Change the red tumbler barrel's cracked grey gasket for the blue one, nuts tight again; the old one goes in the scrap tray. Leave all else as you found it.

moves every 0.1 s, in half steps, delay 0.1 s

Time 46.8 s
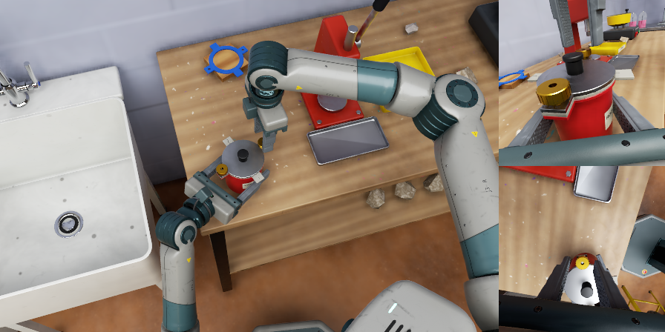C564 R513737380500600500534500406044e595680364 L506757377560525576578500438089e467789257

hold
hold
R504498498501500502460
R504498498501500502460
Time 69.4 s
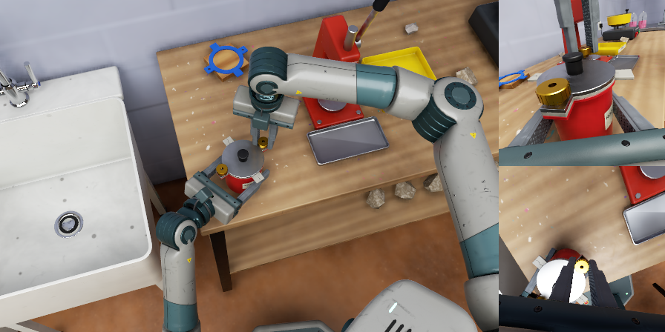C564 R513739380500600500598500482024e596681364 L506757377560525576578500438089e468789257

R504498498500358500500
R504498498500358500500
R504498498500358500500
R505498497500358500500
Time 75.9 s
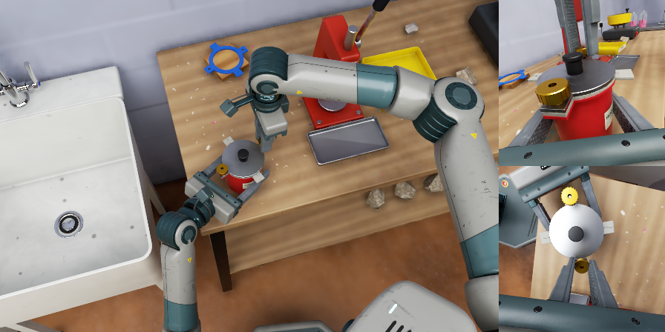C564 R512739379500600500458500591025e596681364 L506757377560526576578500438089e468789257

R504498500502356499500
R504498500502358499500
R504498500502358499500
R503498501502358499500
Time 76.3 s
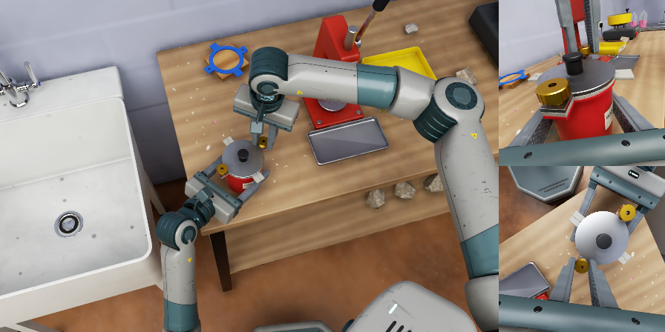C564 R513739379500600500404500529025e596681364 L506757377560526576578500438089e468789257

R503498501502356499500
R503498501502356499500
R503500501502356499500
R503498501502364499500
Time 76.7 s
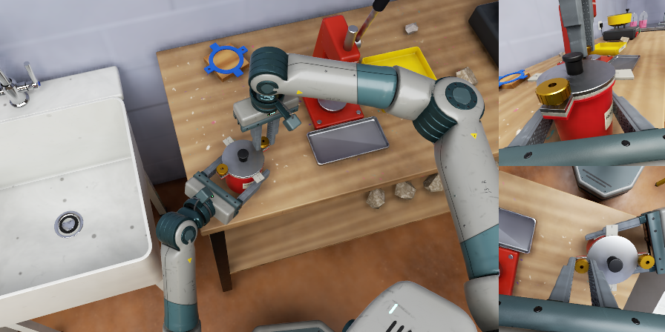C564 R513739379500600500414500448025e596681364 L506757377560525576578500438089e468789257

R503496501502404499500
R502492499500448500500
R502490499
R502488499
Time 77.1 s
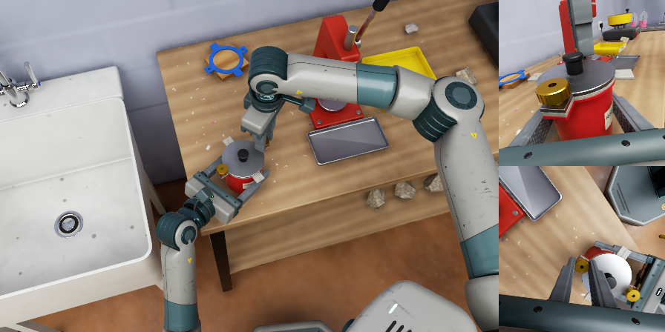C564 R513738379500600500452500412025e596680364 L506757377560525576578500438089e468789257

hold
hold
hold
hold
R502482499
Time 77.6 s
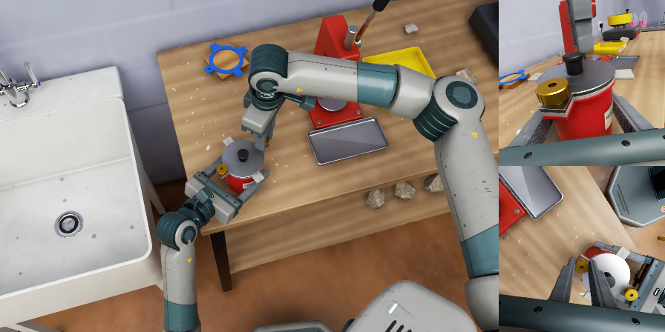C564 R513737380500600500452500412025e596680364 L506757377560525576578500438089e468789257

R504468500500504500500
R512460512500526500500
R523466524500554500500
R535478539500584500500
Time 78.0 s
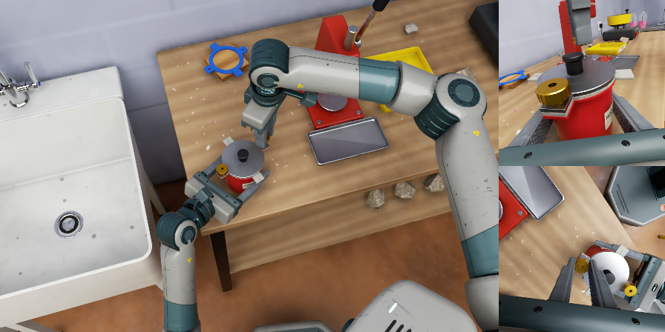C564 R513733380500600500449500414025e596678364 L506757377560525576578500438089e468789257

R540494545501604502500
R537512544503616501500
R532528538502620499500
R525538528500622500500
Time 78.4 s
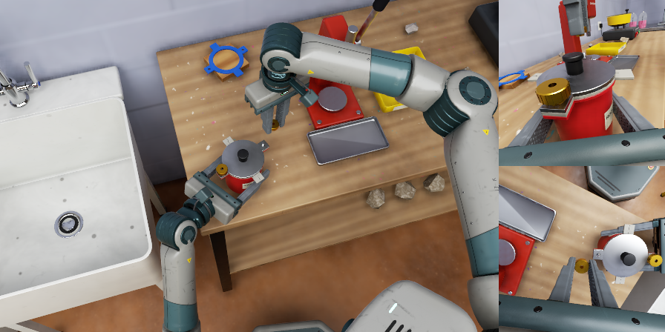C564 R519732388500600500411500454025e600676364 L506757377560525576578500438089e468789257

R520544522500622500500
R515548517501622502500
R511552513501622502500
R507554510501622502500
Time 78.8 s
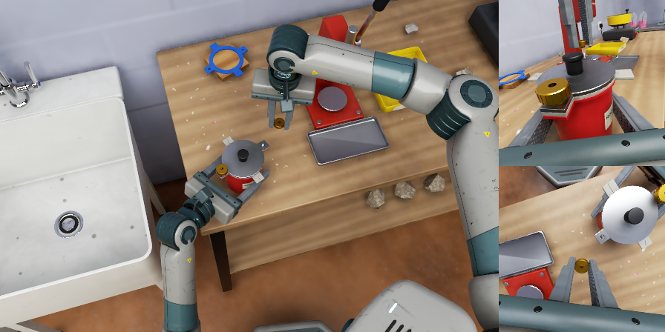C564 R522739392500600500403500524025e602680365 L506757377560525576578500438089e468789257

R506554508500622500500
R509556509500622500500
R508558507500622500500
R509562509501620502500
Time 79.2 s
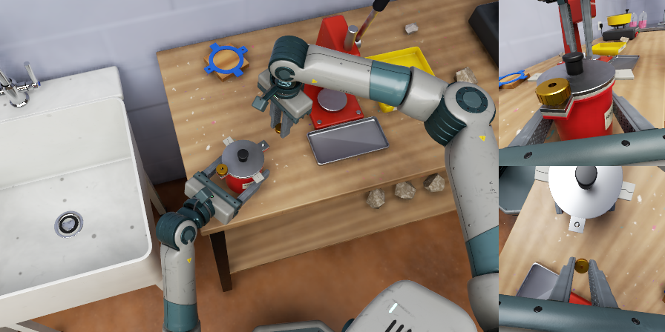C564 R523749394500600500443500582025e603686365 L506757377560525576578500438089e468789257

R507566510501616502500e501550497
R506560508501600502500e496552497
R504554505500580500500e494544496
R504540500502550499500
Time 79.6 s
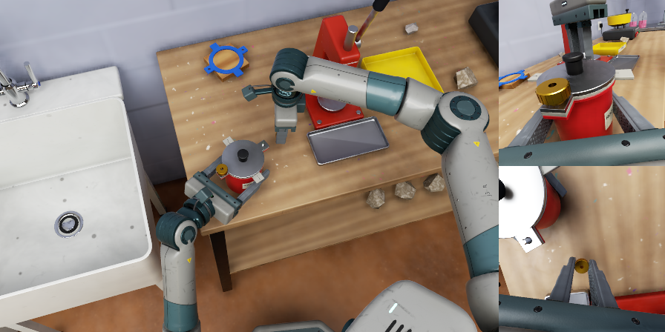C564 R525760396500600500507500600025e604694364 L506757377560525576578500438089e468790257

R504530498
R501518497
hold
hold
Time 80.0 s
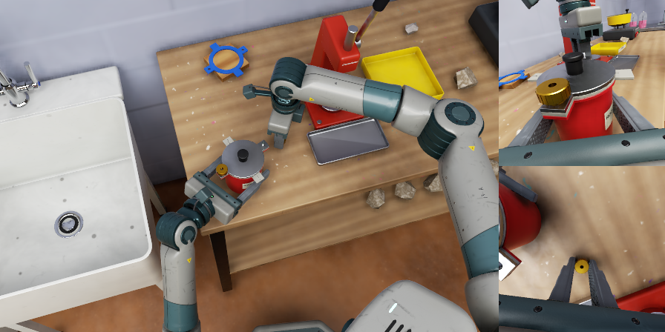C564 R525766396500600500529500596025e604698364 L506757377560525576578500438089e468789257

hold
hold
R501498497500500500517
hold
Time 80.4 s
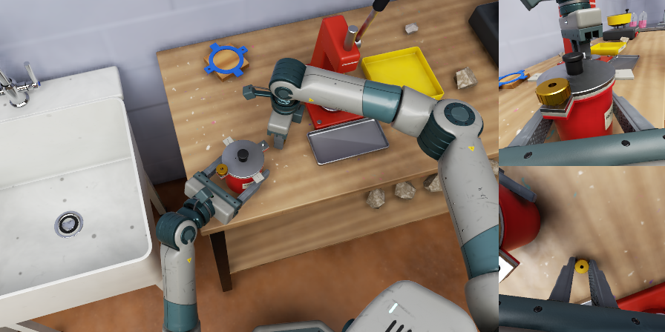C564 R525767396500600500529499596025e603698364 L506757377560525576578500438089e468789257

hold
hold
R504496498
R504482498
R502466499500504500500
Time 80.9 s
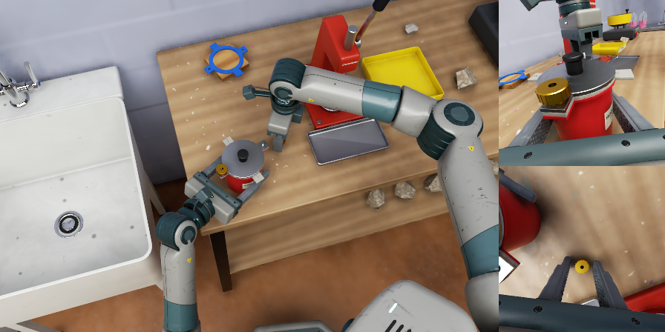C564 R525767396500600500529500596042e603698364 L506757377560525576578500438089e468789257

R498444501500520500500
R492430502500542500500
R484414503501572502500
R474404506501596502500
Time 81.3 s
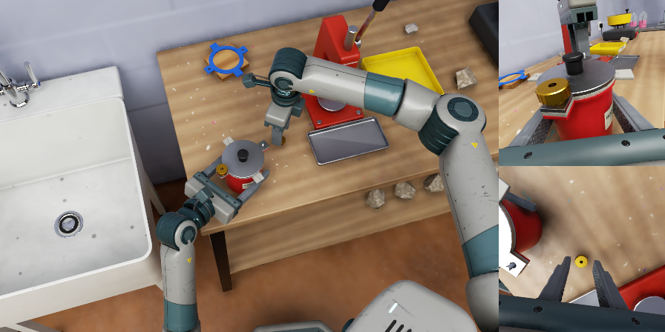C564 R524757397500600500543500590042e603694364 L506757377560525576578500438089e468789257

R466404503501612502500
R461408497500620500500
R454418483500622500500
R450424471500622500500
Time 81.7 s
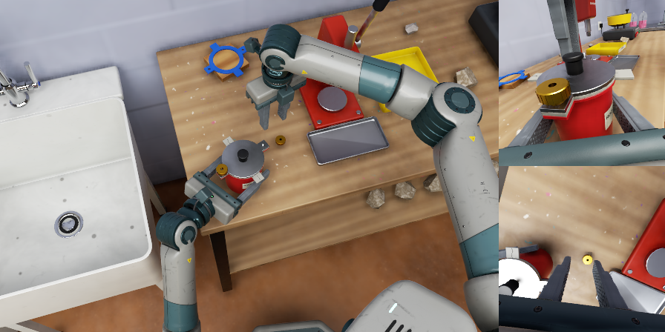C564 R518742398500600501589500546042e597685365 L506757377560525576578500438089e468789257

R445436451503622501500
R441446433503620501500
R433458413501614502500e453466490
R428472395498610501500e451446486
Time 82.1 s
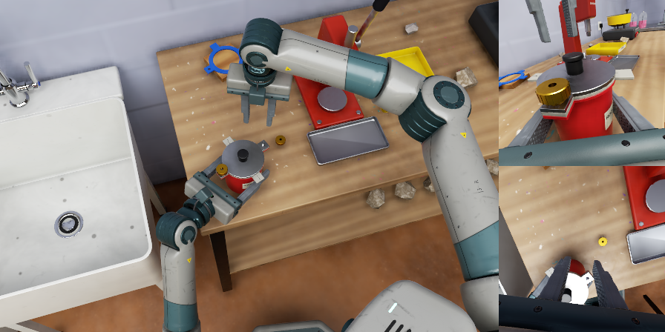C564 R508731389500600502597500476042e589679364 L506757377560525576578500438089e468789257

R425488383498600501500e447444483
R425502379498590501500e440464483
R435518394498574501500e441490484
R449526418498558501500
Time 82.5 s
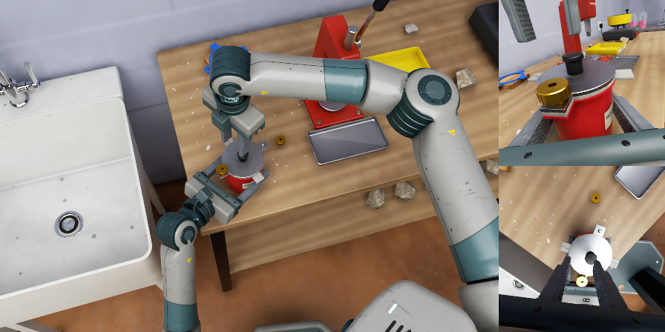C564 R495730370500600501569501427042e580670361 L506757377560525576578500438089e468789257

R470522448498538501500
R487512473
R497504490
hold
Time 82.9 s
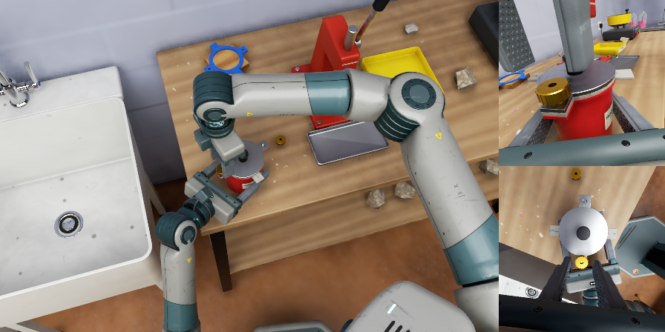C564 R489733362501600501551500414042e574671359 L506757377560525576578500438089e468790257

hold
hold
R501508497500502500500
R501520497500504500500
R501530497500506500500
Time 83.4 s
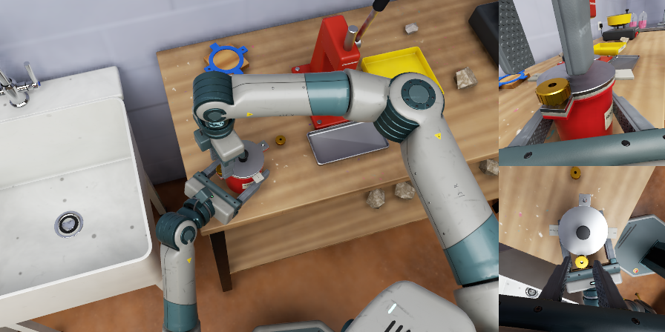C564 R489734362500600500551500414042e574671359 L506757377560525576578500438089e468790257

R502530499
R502520499501504502500
hold
hold
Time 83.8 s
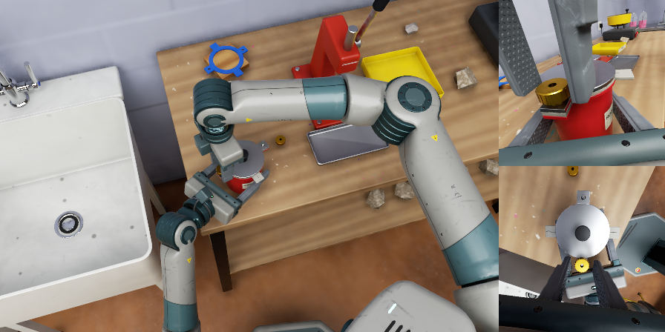C564 R489739362500600500549500413042e574674360 L506757377560525576578500438089e468790257

R503498496500500500460
R503498496500500500460
R501498497500500500467
R502498499
